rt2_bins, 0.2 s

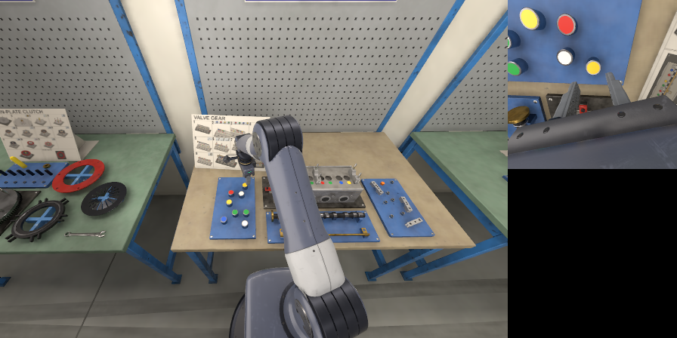R 585 192 80, -1 0 -100, 94 34 -1, 45. Base. Head 0 48. Camera 21 155 778, 67 0 -74, 0 -100 0

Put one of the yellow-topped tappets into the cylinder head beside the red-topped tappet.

0 129 134 121 128 128 130 152 128 128 128 128 128
